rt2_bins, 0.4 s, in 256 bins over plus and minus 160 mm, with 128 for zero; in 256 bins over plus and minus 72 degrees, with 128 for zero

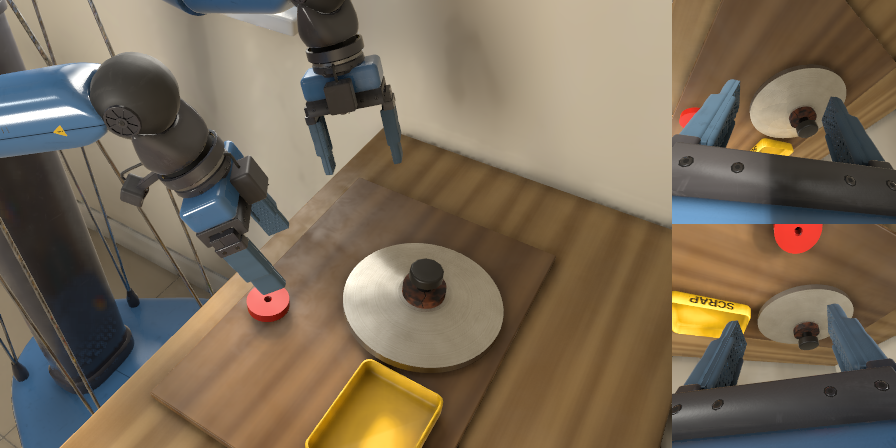R 439 -52 140, 41 23 -88, -50 87 0, 79. L 449 149 139, 33 -9 -94, 88 39 27, 80. Base. Camera 727 -429 627, -35 64 -69, 88 48 0

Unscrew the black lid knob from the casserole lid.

0 153 151 104 132 121 127 41 160 108 120 140 137 94 57 128 128 128
